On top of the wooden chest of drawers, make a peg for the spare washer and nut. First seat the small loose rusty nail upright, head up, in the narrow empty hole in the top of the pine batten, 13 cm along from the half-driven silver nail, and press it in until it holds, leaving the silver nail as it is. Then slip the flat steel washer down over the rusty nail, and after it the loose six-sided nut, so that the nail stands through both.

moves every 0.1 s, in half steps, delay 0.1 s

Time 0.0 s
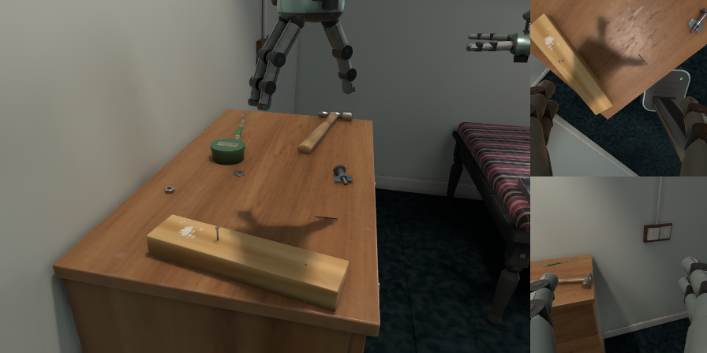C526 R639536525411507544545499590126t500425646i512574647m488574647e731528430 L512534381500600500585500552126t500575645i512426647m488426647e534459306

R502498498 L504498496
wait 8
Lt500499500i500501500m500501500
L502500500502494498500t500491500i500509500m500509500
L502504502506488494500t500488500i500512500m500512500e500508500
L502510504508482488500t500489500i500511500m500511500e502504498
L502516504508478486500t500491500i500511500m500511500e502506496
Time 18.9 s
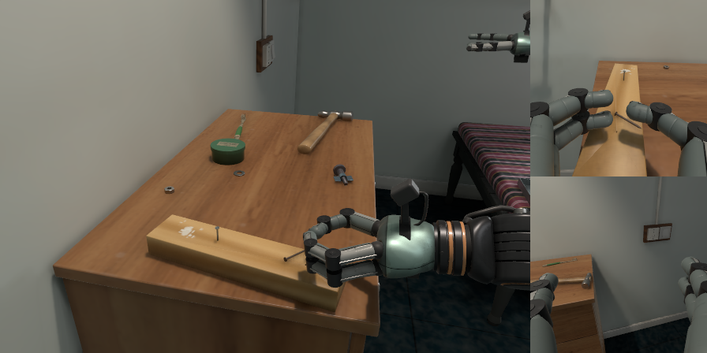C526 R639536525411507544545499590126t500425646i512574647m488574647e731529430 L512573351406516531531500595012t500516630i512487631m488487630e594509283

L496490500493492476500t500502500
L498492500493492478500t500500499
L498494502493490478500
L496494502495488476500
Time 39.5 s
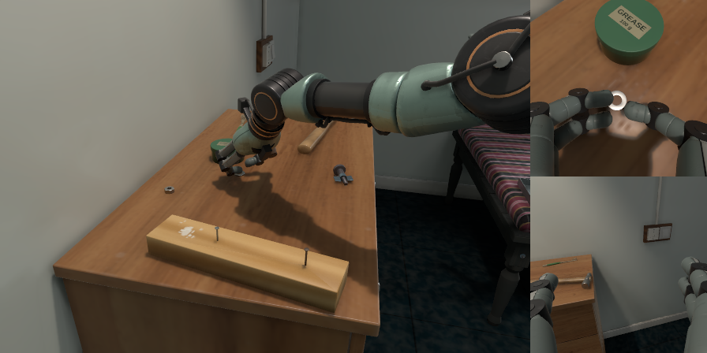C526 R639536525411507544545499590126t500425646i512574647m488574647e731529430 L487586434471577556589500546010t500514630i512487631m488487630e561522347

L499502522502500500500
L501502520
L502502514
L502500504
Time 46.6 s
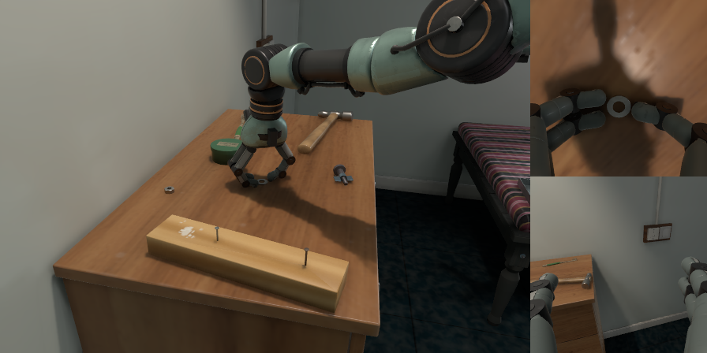C526 R639536525411507544545499590126t500425646i512574647m488574647e731529430 L498592426495599510592501539022t500520629i512481631m488481630e557515367

Lt500497500i500505500m500504501
Lt500497500i500505500m500504501
Lt500501499i500501499m500500501
Lt500499498i500502498m500501499
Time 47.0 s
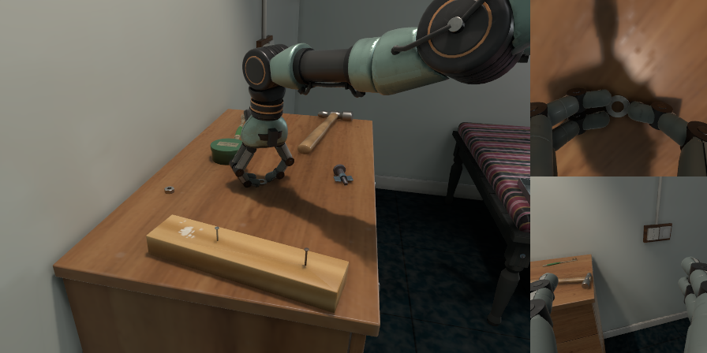C526 R639536525411507544545499590126t500425646i512574647m488574647e731529430 L498592426495599510592501539015t500517630i512485631m488484630e557515368

hold
Lt500497499i500503499m500502500
Lt500497499
L502494498
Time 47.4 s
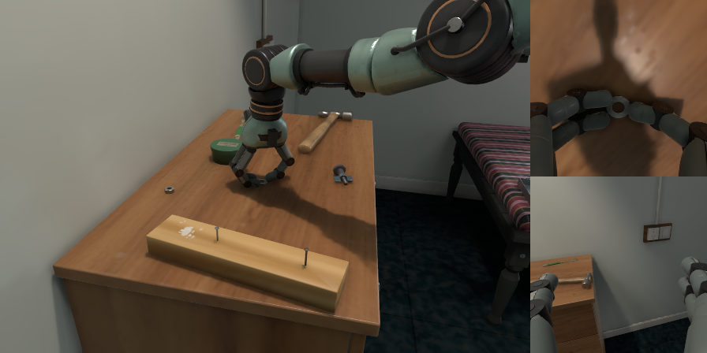C526 R639536525411507544545499590126t500425646i512574647m488574647e731529430 L498592426495599510592501539015t500518629i512486630m488484629e558515368

L502488498
L500482498
L500478496500500500500
L500476492500496500500
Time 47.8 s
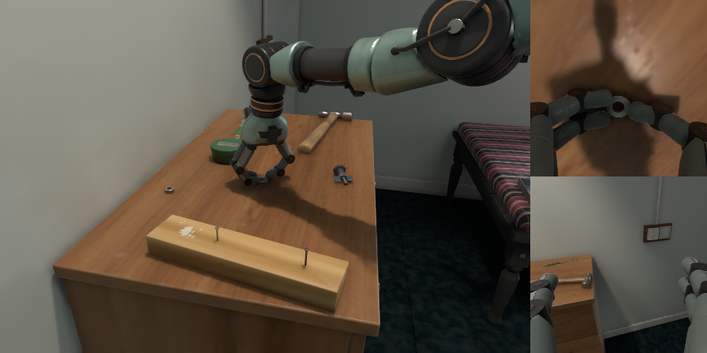C526 R639536525411507544545499590126t500425646i512574647m488574647e731529430 L498590426495599510592501539015t500518629i512486631m488484631e558515367

L500478490500492500500
L502482486500486498500
L503486480502482498500
L503488472502478500500
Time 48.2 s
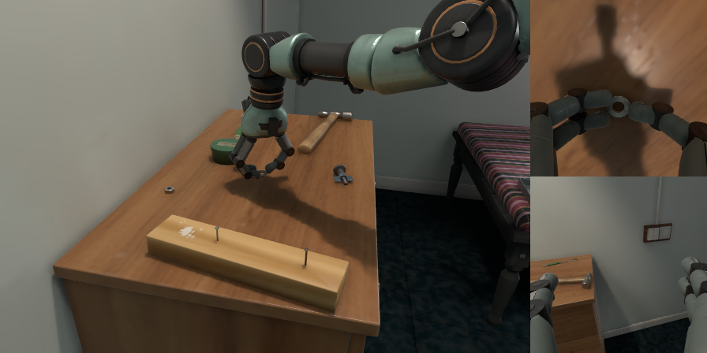C526 R639536525411507544545499590126t500425646i512574647m488574647e731529430 L498586425495599509590500543015t500518629i512486631m488484631e557516364

L503488468502474500500
L505486460502470502500
L507484454504466502500
L512482448504466502500i500503498m500503498
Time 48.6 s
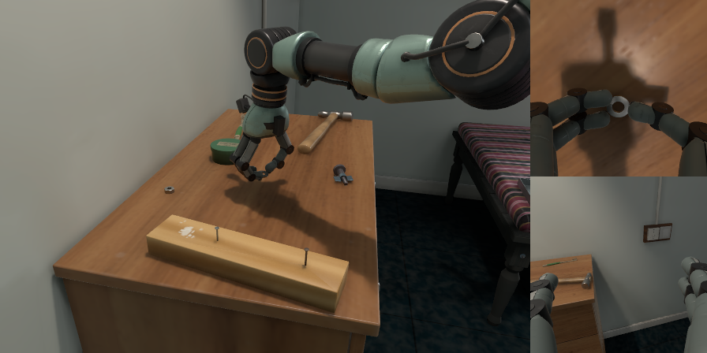C526 R639536525411507544544499590126t500425646i512574647m488574647e731529430 L498583417493599510579500561015t500517629i512486631m488484631e558519354

L512482442504466504500
L512482440504466506500
L512482438502466506500
L512484436502464504500
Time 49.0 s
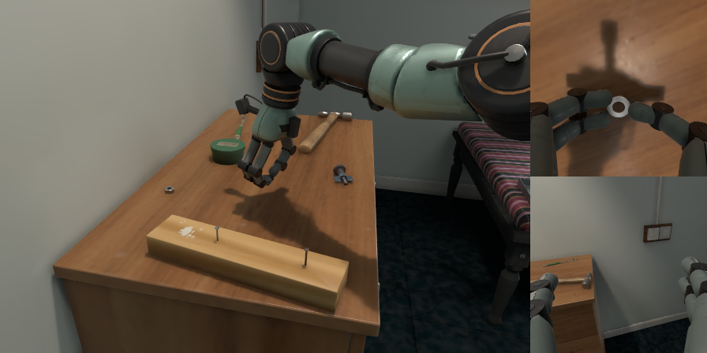C526 R639536525411507544544499590126t500425646i512574647m488574647e731529430 L500580407488599510563500578015t500518629i512486631m488485630e559521338

L512484438502464504500
L512484440500466504500
L512486440498466502500
L514486440498464502500
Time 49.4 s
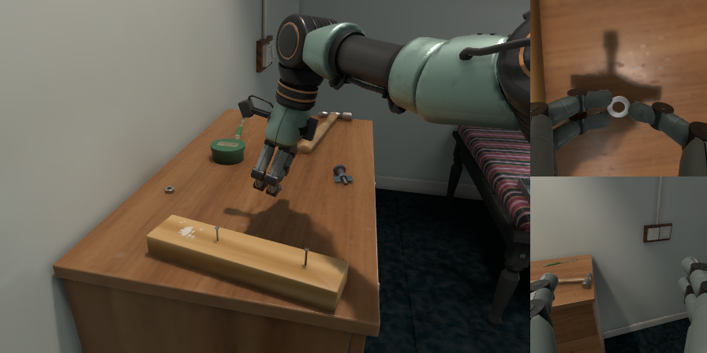C526 R639536525411507544544499590126t500425646i512574647m488574647e731529430 L503577392481598506537501593015t500518630i512486631m488485630e558517322

L516484442498464504500
L518484443498466504500
L518484443498466504500
L518484443496466504500
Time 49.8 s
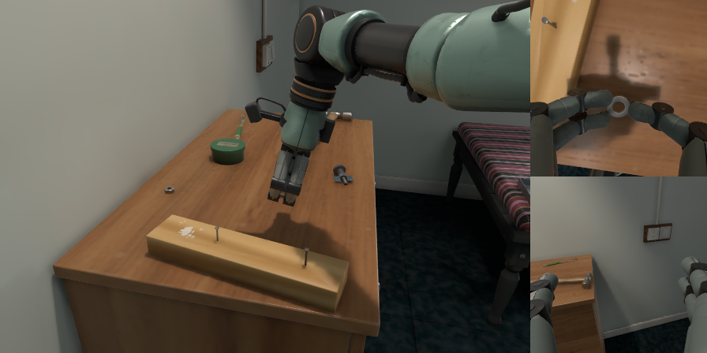C526 R639536525411507544544499590126t500425646i512574647m488574647e731529430 L505574381478597500514503599015t500518630i512486631m488485630e555508309

L518486443496468506500
L514490444498470508500
L512494444498470508500
L510498446498468508500
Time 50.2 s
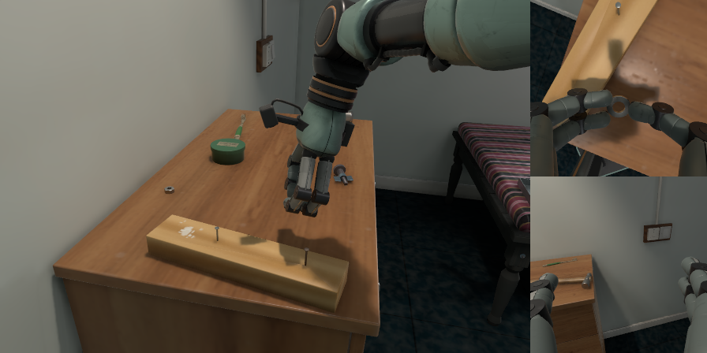C526 R639536525411507544544499590126t500425646i512574647m488574647e731529430 L509571368474596492490505599015t500518630i512486631m488485630e550494299

L510502448500468508500
L509506456502470508500
L507506462502472506500
L505506468502476506500
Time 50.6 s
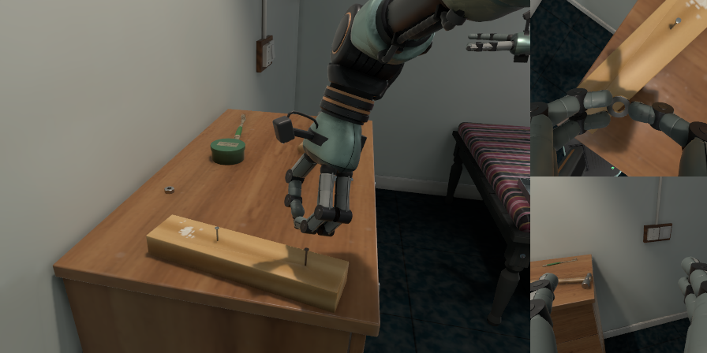C526 R639536525411507544545499590126t500425646i512574647m488574647e731529430 L511572356470594484464504593015t500518630i512486631m488485630e545481296

L505506474502480504500
L505506482502486502500
L504504488502490502500
hold
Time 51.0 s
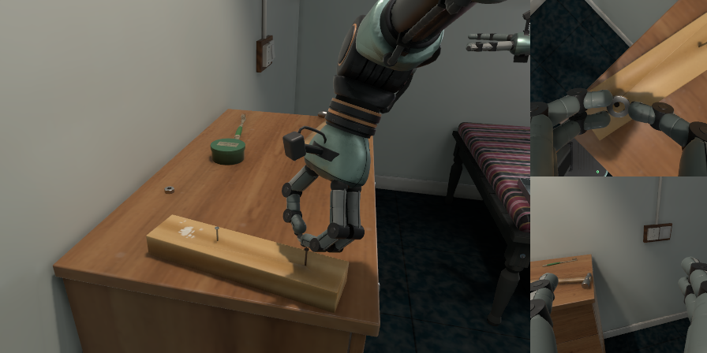C526 R639536525411507544545499590126t500425646i512574647m488574647e731529430 L511574350470594481450501587015t500518630i512486631m488485630e544476296

hold
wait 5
L504498498
L504500500
L504504502
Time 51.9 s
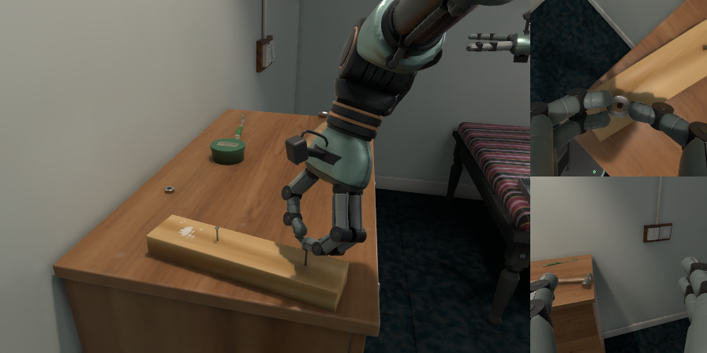C526 R639536525411507544545499590126t500425646i512574647m488574647e731529430 L512575350470593481448501585015t500518630i512486631m488485630e544476296

L502506500
L502508498
L502506498
L502504500i500502500
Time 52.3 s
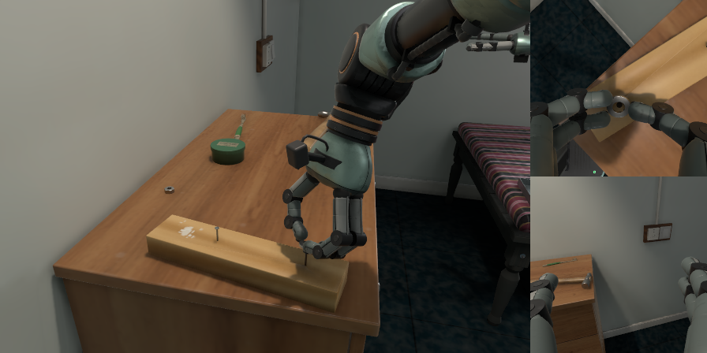C526 R639536525411507544545499590126t500425646i512574647m488574647e731529430 L512576350470594481448501585015t500518630i512486631m488485630e547482294

L502504498
L502504498
L502506498
L502508498
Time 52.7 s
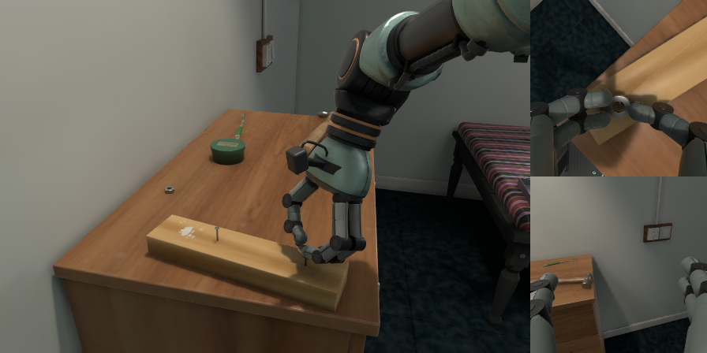C526 R639536525411507544545499590126t500425646i512574647m488574647e731529430 L512578350470594481448501585015t500518630i512486631m488485630e549485294

L502508498
L502508498
L502510500
L502510500
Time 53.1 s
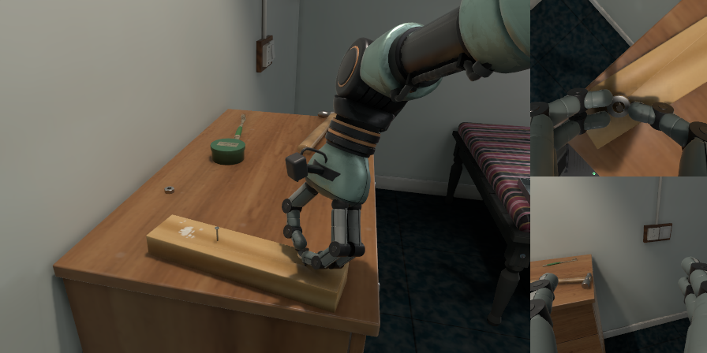C526 R639536525411507544545499590126t500425646i512574647m488574647e731529430 L512580350470593481448501585015t500518630i512486631m488485630e552490294

L502508498
L502506498
L502504498
L502504498
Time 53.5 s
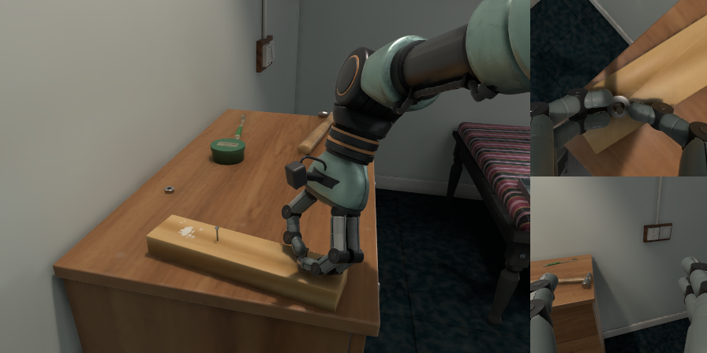C526 R639536525411507544545499590126t500425646i512574647m488574647e731529430 L512582350470594481448501585015t500518630i512486631m488485630e555494294

L502498498
L502496500
hold
hold
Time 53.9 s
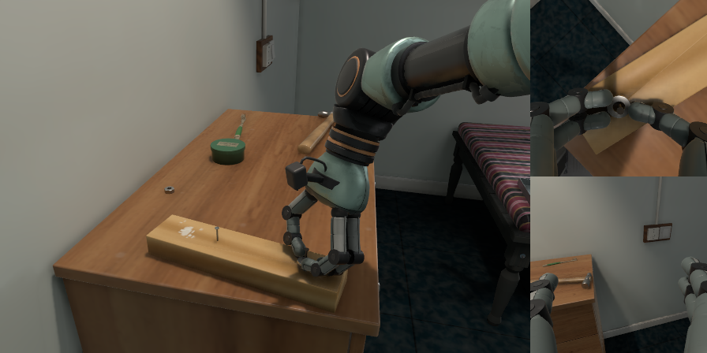C526 R639536525411507544545499590126t500425646i512574647m488574647e731529430 L512582350470593481448501585015t500518630i512486631m488485629e555494294

hold
hold
Lt500498499i500501499m500501500
Lt500499500i500501500m500501500
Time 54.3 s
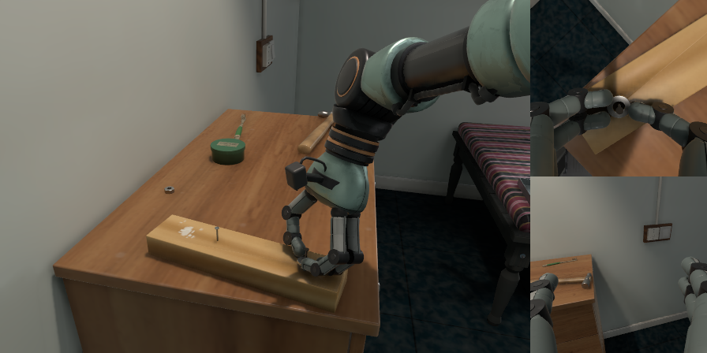C526 R639536525411507544545499590126t500425646i512574647m488574647e731529430 L512582350470593481448501585015t500518630i512486631m488485629e555494294

Lt500502500i500499500m500499500
Lt500503500i500497500m500497500
Lt500504500i500496500m500496500
Lt500502500
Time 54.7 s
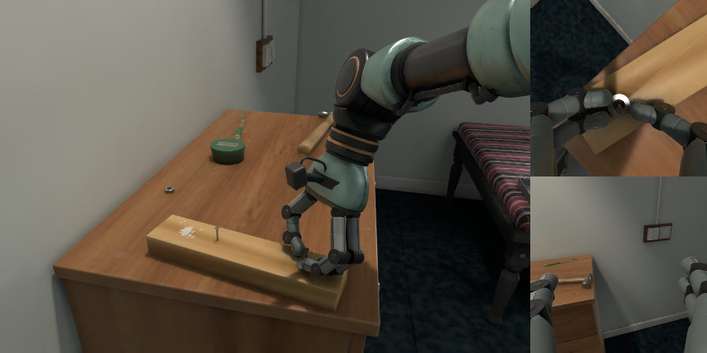C526 R639536525411507544545499590126t500425646i512574647m488574647e731529430 L512582350470593481448501585017t500519630i512486631m488484629e555494294

Lt500501500
hold
L502492498
L502482498
L500470498i500497500
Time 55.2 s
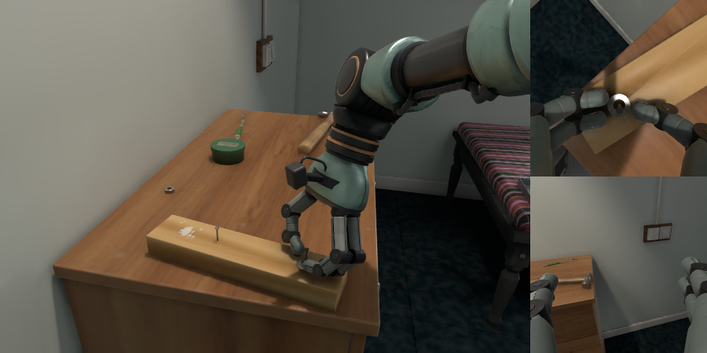C526 R639536525411507544545499590126t500425646i512574647m488574647e731529430 L512582350470593481448501585022t500521630i512483631m488481629e554493294

L500458498m500500501
L500456504498506498500t500499500i500498499
L498464510492516494500
L492472514490526492500
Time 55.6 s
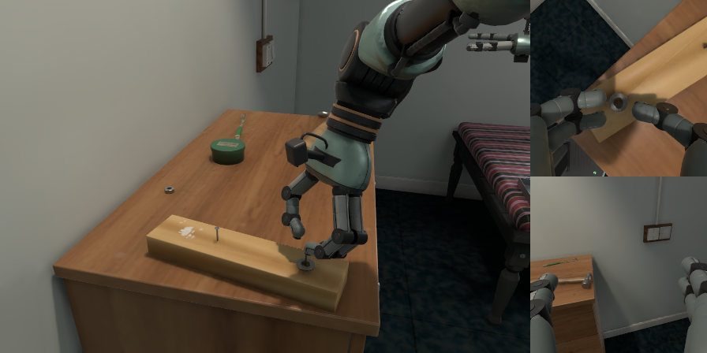C526 R639536525411507544545499590126t500425646i512574647m488574647e731529430 L511574351470593481450501586023t500521630i512480631m488481630e545478296

L487476518490532492500
L481476523492534492500
L475480529496536492500
L467486535500538496500
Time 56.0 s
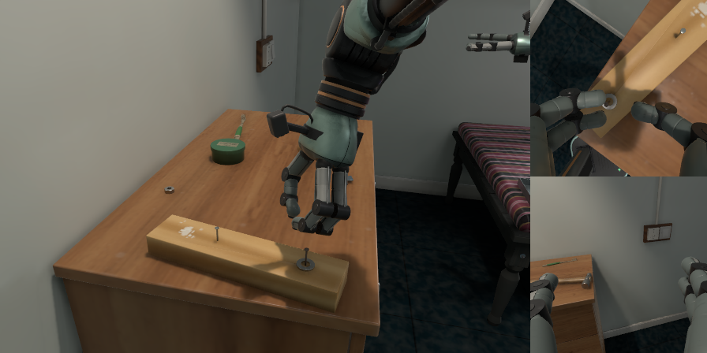C526 R639536525411507544545499590126t500425646i512574647m488574647e731529430 L508569355471594481470510595023t500521630i512480631m488481630e543477298

L459492543504538498500
L455498547508536500500
L450500551512536502500
L446502550512536504500
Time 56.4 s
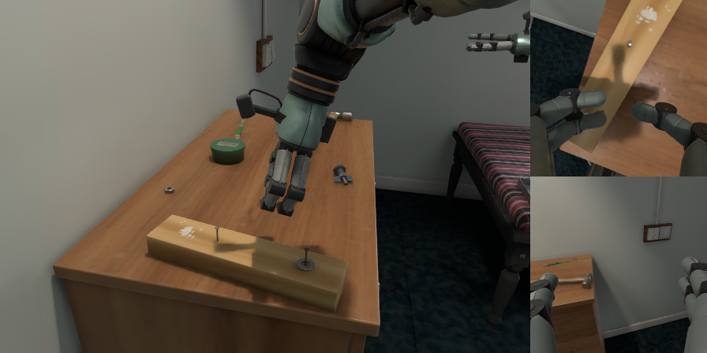C526 R639536525411507544545499590126t500425646i512574647m488574647e731529430 L499568364470595491498508600023t500521630i512480631m488481630e545486299

L449502546512534504500
L453500547510536504500
L457498543508536506500
L459498543508534506500
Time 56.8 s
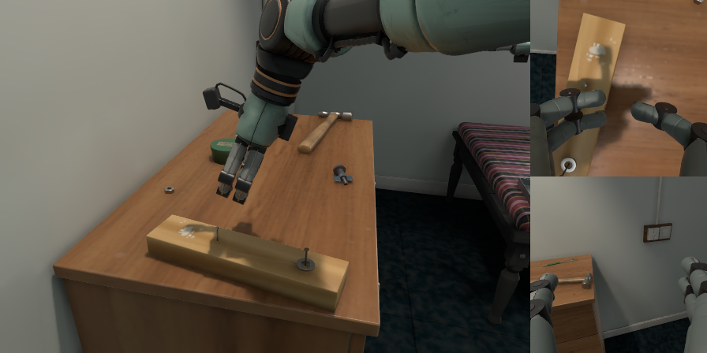C526 R639536525411507544545499590126t500425646i512574647m488574647e731529430 L487568376468594508525500597023t500521630i512480631m488481630e547496305

L461496543506534506500
L463494543506534506500
L465494543506534508500
L465496545506534508500
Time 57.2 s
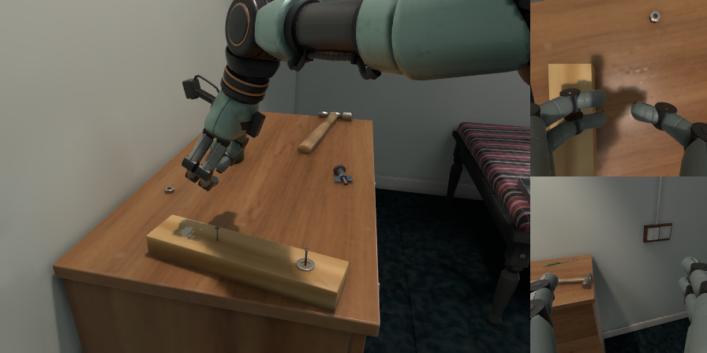C526 R639536525411507544545499590126t500425646i512574647m488574647e731529430 L478568386468593521549497587023t500521630i512480631m488481630e548503313

L463496547506532508500
L463496547506530510500
L463498547506530512500
L463500547506530512500
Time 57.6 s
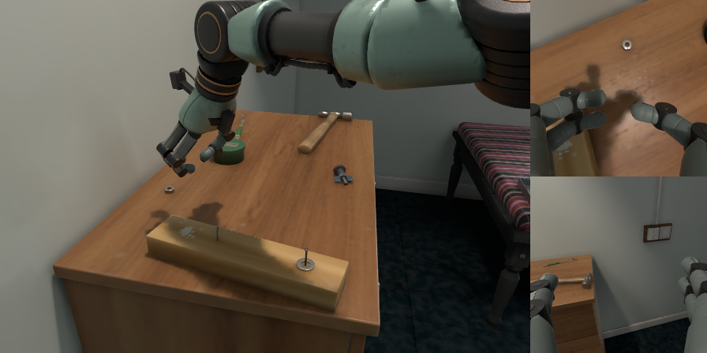C526 R639536525411507544545499590126t500425646i512574647m488574647e731529430 L469568396469590532569498572023t500521630i512480631m488481630e547507325

L463502543504528514500
L465502541504528514500
L469500539504528516500
L475498533504526516500
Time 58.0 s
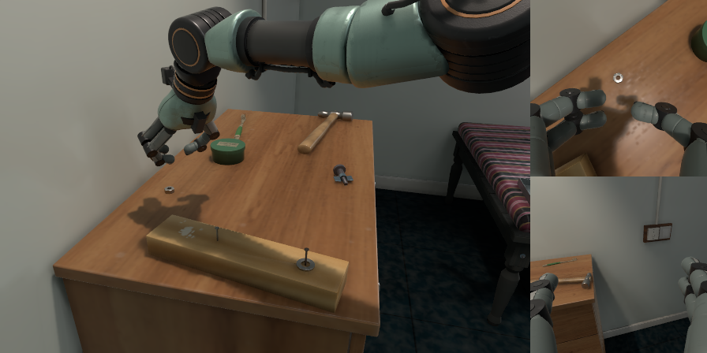C526 R639536525411507544545499590126t500425646i512574647m488574647e731529430 L460569407470586542583502555023t500521630i512480631m488481630e545507339

L481496527502524516500
L485496524502522514500
L489496518502518512500
L494498514500514508500
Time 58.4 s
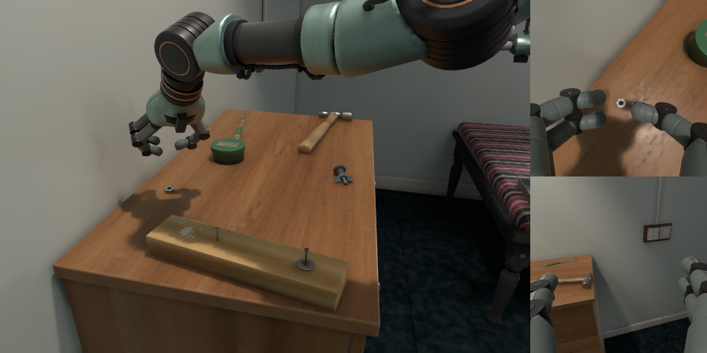C526 R639536525411507544545499590126t500425646i512574647m488574647e731529430 L455569414469581549591511539023t500521630i512480631m488481630e543505348

L498502508500510506500
L502504502
hold
L502496498
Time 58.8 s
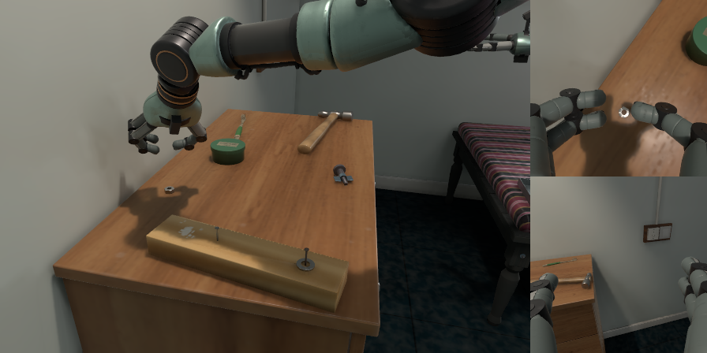C526 R639536525411507544545499590126t500425646i512574647m488574647e731529430 L454569416469580552594515532023t500521630i512480631m488481630e542503352

hold
hold
R502502500 L504502498
R502514498e496516502 L504514498e500514504
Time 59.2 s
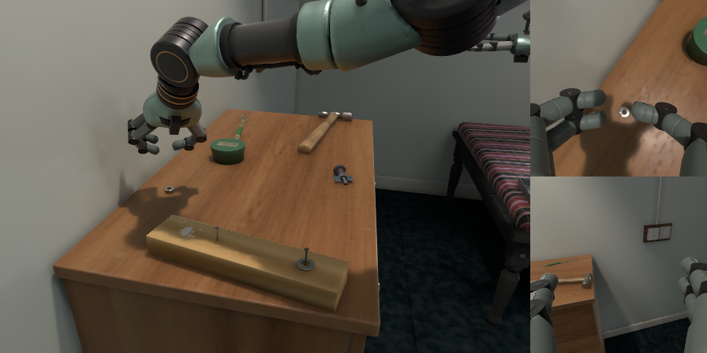C526 R639536525411507544545499590126t500425646i512574647m488574647e731529430 L454569416469580552594516532023t500521630i512480631m488481630e542503353

R502530498e498534502 L502528498e500532504
R502544498e498544502 L502542500e500542506
R502548500e496546502 L502548500e500540510
R502548500e494544500 L502548498e500540510
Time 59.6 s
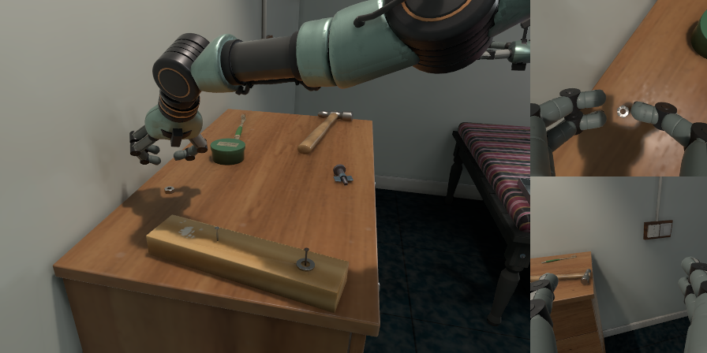C526 R639543525411507544545499590126t500425646i512574647m488574647e731535430 L454576416469580552594516532023t500521630i512480631m488481630e542508353

R502540498e498542502 L502538498e500540504
R504528498e502540502 L504526498e500544494
R504510498
hold
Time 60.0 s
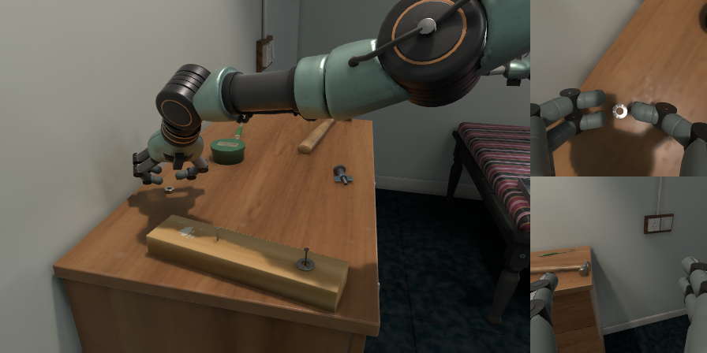C526 R639552525411507544544500590126t500425646i512574647m488574647e731544430 L454585416469580552594515532023t500521630i512480631m488481630e542518353

hold
hold
hold
L502500500500502500500
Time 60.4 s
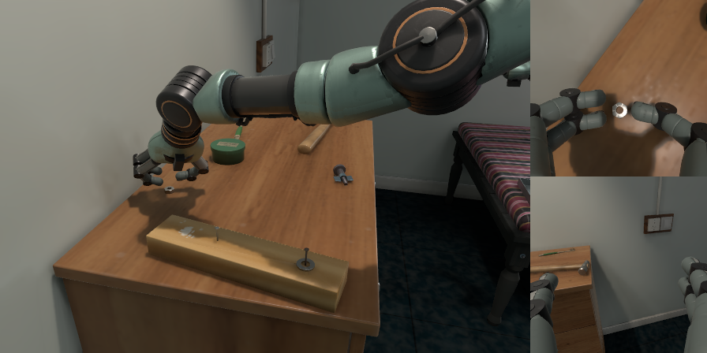C526 R639552525411507544545499590126t500425646i512574647m488574647e731544430 L454585416469580552594516532023t500521630i512480631m488481630e542518352

L500504500500504500500
L502506500500506500500
L504506502500508500500
L504508502500506502500
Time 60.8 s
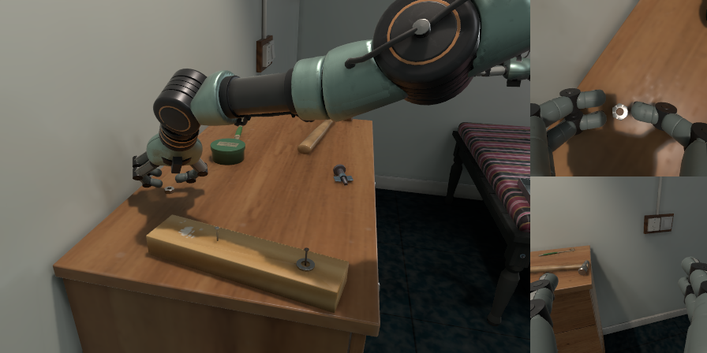C526 R639552525411507544545499590126t500425646i512574647m488574647e731544430 L453586416471580553594515529023t500521630i512480631m488481630e541517355

L504508500
L504506498500500500500
L502504498
L502504498
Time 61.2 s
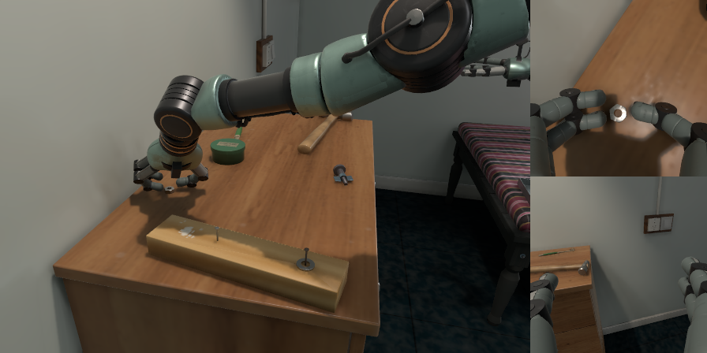C526 R639552525411507544545499590126t500425646i512574647m488574647e731544430 L453589417472580553595516527023t500521630i512480631m488481630e540514358

L504502498
L504502498
L504504496e489464530
L506502498m500499500e491468526
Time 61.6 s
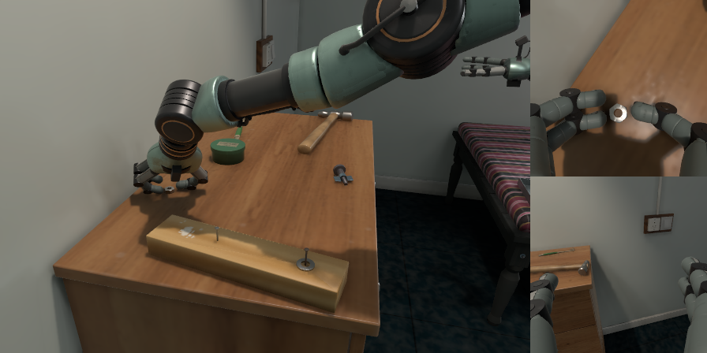C526 R639552525411507544545499590126t500425646i512574647m488574647e731544430 L453590417472580553595516527022t500521630i512480631m488481630e539511361

L504496498m500499501e502506496
Lm500499501e506518488
hold
hold
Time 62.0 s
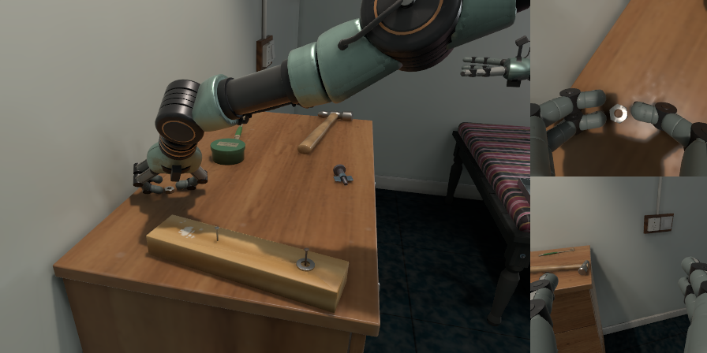C526 R639552525411507544545500590126t500425646i512574647m488574647e731544430 L453590417472580553595516527023t500521630i512480631m488481630e538509363

hold
hold
L506498498t500496500i500503500m500503501
Lt500495500i500505500m500505500e500498504
L506500498
